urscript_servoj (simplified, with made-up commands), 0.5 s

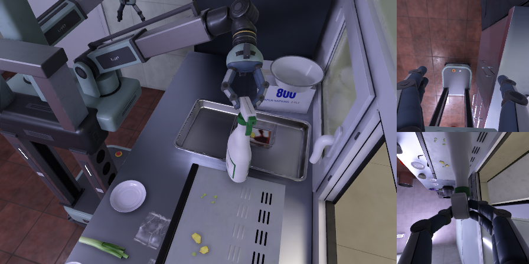R joints 99 117 252 -53 -85 -34, -246 -819 1346, -84 -21 -49, 25 -97 0, 19, tips 0 -19 145, 12 16 146, -12 18 147. L joints -26 107 166 0 -108 116, 552 -75 1100, 0 0 -100, 0 -100 0, 126, tips 0 75 145, 12 -74 147, -12 -74 147. Torso joints 658. Camera -733 -853 1776, 64 20 -74, 28 -96 -2
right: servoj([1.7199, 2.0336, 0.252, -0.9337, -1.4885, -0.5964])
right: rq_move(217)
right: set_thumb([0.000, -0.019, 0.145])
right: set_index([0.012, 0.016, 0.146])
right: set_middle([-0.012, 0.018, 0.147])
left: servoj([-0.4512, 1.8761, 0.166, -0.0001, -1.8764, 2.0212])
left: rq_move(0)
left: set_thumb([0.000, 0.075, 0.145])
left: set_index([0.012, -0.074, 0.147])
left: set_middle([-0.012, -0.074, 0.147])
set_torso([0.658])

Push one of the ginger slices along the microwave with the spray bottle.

right: servoj([1.8346, 1.9759, 0.277, -1.0373, -1.5151, -0.4897])
right: rq_move(247)
right: set_thumb([0.000, 0.004, 0.135])
right: set_index([0.012, -0.003, 0.138])
right: set_middle([-0.012, -0.003, 0.138])
